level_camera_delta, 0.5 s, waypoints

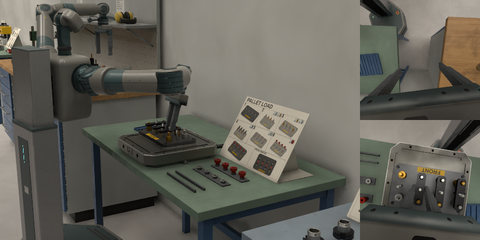R -49 572 2177, -23 97 -12, -48 0 88, 30. L -461 309 2979, 0 100 0, -63 0 78, 128. Base. Camera 703, 0 24 97, 100 0 0

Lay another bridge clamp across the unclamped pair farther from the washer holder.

R501495501500500500515 L500500500500500500500 B500500500
